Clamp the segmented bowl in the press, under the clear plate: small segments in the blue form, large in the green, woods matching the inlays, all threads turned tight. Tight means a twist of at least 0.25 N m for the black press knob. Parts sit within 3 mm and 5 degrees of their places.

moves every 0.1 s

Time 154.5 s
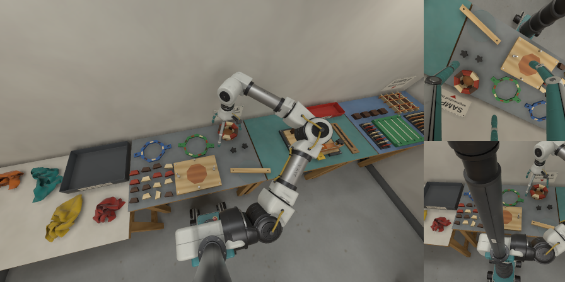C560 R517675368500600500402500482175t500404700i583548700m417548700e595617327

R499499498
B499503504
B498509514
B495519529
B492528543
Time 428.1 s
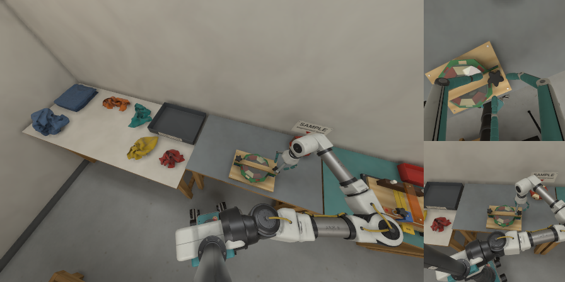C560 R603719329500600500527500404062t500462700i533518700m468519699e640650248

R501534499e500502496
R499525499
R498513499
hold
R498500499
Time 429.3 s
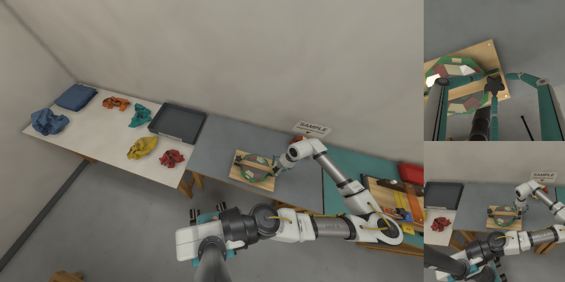C560 R603729329500600500541500409062t500462700i533518700m468519699e640650248

R499498499500490500500
hold
hold
hold
R498499498500501500500t500503500i497499500m502498500
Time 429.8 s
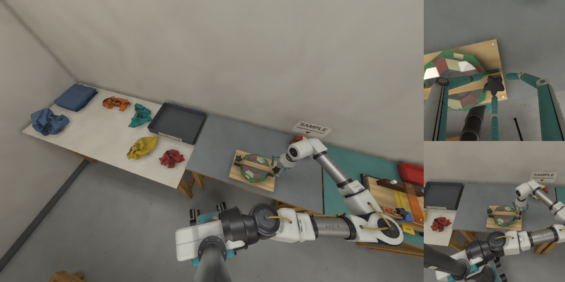C560 R603729329500600500549500413062t500462700i533518700m468519699e640650248

R498499497500502500500t500509500i493496500m507495500
R497499496500503500500t500512500i489494500m510494500
R497499496500505500500t500512500i489494500m510494500
R497499497500511500500t500503499i497498499m503498499
R497499499500520500500t500510497i487493496m513493496
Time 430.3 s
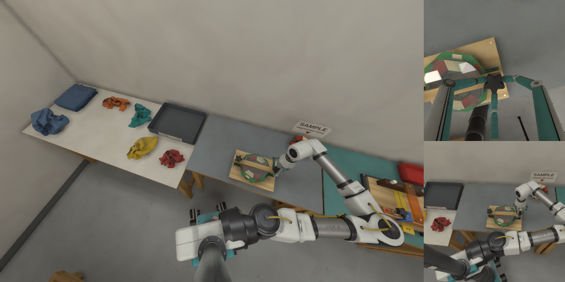C560 R603729328500600500540500409038t500475699i522513699m478513699e640650247

R497499500500537500500t500517494i479487492m522487492e500503501
R497499501500553500500t500515496i481490494m519489494
R498498502500564500500t500516495i476490492m519486493
R499498502500566500500t500518494i471489489m520484491
R500498502500557500500t500521493i468488488m524482489e500500500
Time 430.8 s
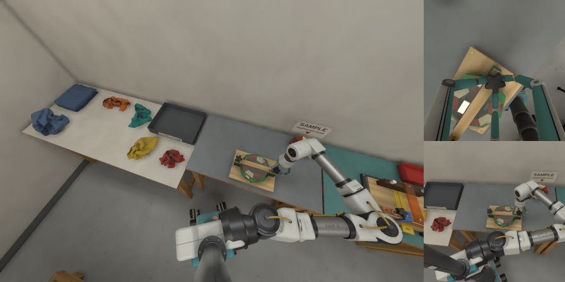C560 R602730328500600500463500407032t500479698i522510698m482512698e640650248

R500498501500544500500t500523492i465486485m527480487
R500498500500527499500
Ri464486485
Rt500521493
hold
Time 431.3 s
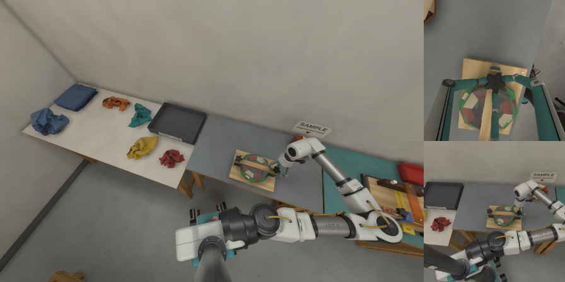C560 R602729329500600500437500423031t500479697i521510698m482512698e640650249

hold
R500498499501511500500i464487486
R500498499501523500500
R500498500501541500500i463488485e500502498
R501498500500554500500
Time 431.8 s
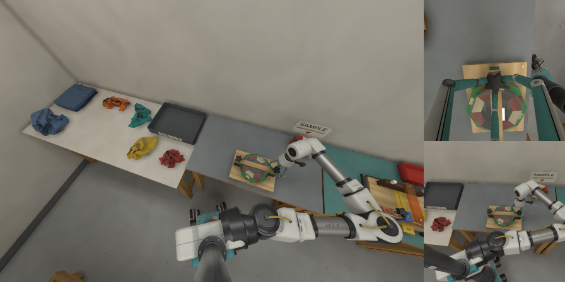C560 R602729329500600500416500445031t500480697i521510698m482512698e640650249

R501498500500553500500
R500498500500543500500
R500498499500527500500i463489485m527480487
hold
Rt501521493i463491486
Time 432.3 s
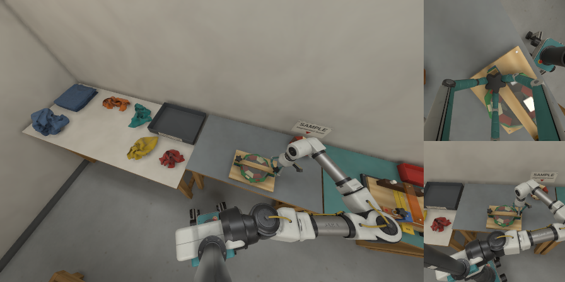C560 R603730330500600500401500490031t500480697i522509698m483513698e640650249

hold
Rt501520493i462492486m525478488
hold
Rt500510497i481495495m513488495
R498497498t500500501i500500501m501500500
Rt500499500i501500500m499501500
Rt500499500i501501500m499501500
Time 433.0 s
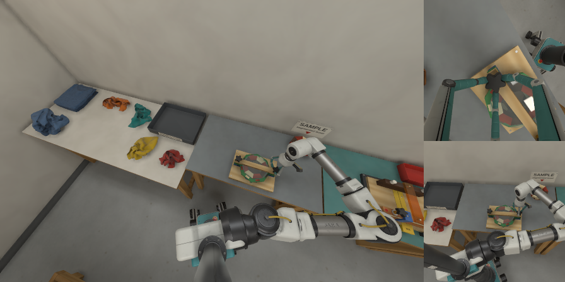C560 R603730330500600500400500491035t500478698i524510699m482514698e640650249

Rt500499499i501501499m498501499
Rt500498500i501502500m498501500
Rt500490500i507507500m491504500
Rt500481501i513512500m485506501
R499496498t500473501i515512500m482508501
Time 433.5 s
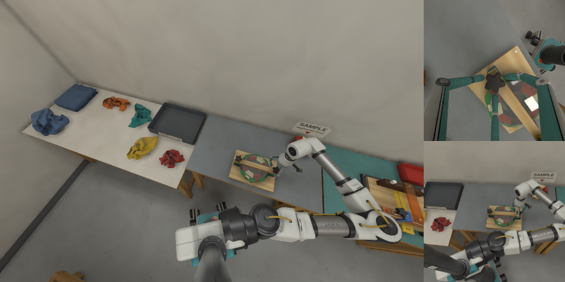C560 R602729330500600500400500491062t500463699i534519699m470519699e640650249

R499492499t500478501i515510501m482509501
R499480499t500484501i514508501m483509501
R498463499t500489500i512507500m485508500e500503498
R497445494t500493500e500503496
R494432487e500502495
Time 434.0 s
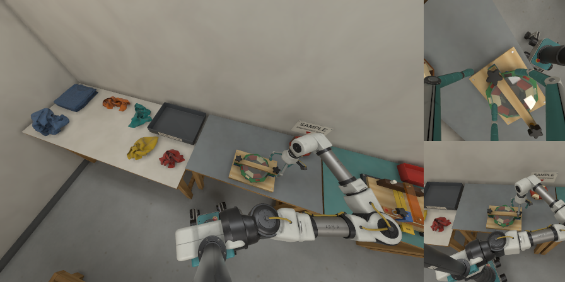C560 R602716329500600500400500491109t500439699i552530699m448531699e640651249

R490433476e499500492
R486444465e498495483
R485461461e497488473
R486478464e495481469
R490490474e495482472
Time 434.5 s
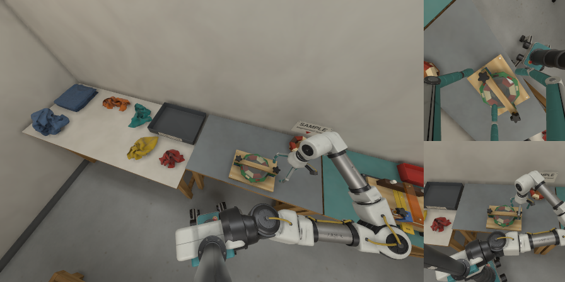C560 R597697316500600501400500491110t500439699i553530699m447531699e639648242

R494497486e496486481
R497499495e497490489
hold
hold
hold
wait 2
